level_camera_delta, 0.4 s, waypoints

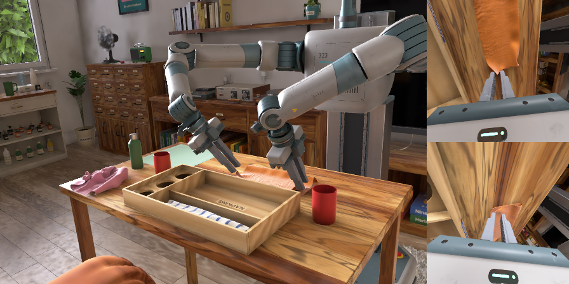R 43 417 1121, 60 80 1, 58 -44 69, 16. L 231 419 963, 36 88 30, 57 -47 68, 16. Base. Camera 460, -2 28 96, 100 6 0

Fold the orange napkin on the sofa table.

R516459495477460523500 L514452479492495521500 B500500500
